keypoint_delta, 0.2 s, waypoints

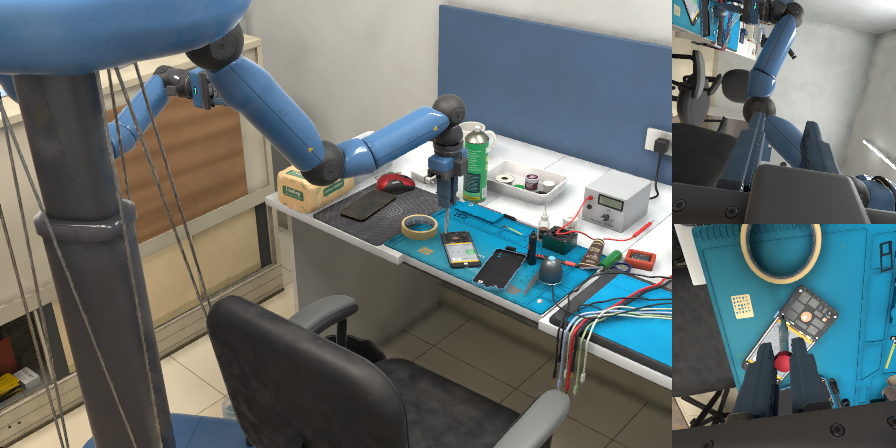R 223 898 1707, 1 100 0, 65 0 76, 16. L -272 677 1883, 86 1 -52, 0 -100 -1, 35. Base. Camera 1774, -2 49 87, 100 4 0

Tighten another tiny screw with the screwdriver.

R500504498502501521493501482 L501501500500500501500500502 B500500500
